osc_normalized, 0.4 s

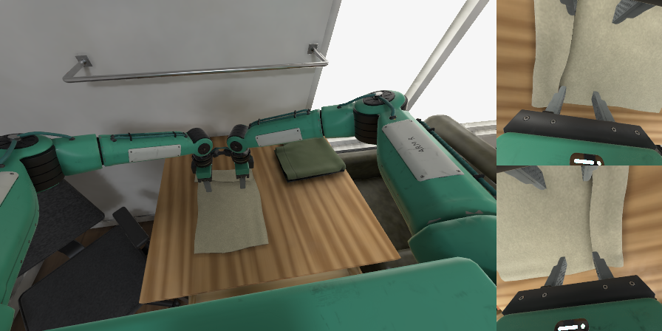R 595 -56 855, -5 0 -100, 100 -3 -5, 52. L 600 75 854, -5 0 -100, -100 4 5, 52. Base. Head -9 49. Camera 134 -11 1475, 65 -10 -75, -15 -99 0

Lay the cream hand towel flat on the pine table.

[-0.076, 0.000, -0.120, 0.002, -0.067, -0.015, 0.06, -0.067, 0.002, -0.124, 0.004, -0.066, -0.017, 0.05, 0.000, 0.000, 0.000, 0.000, 0.000]
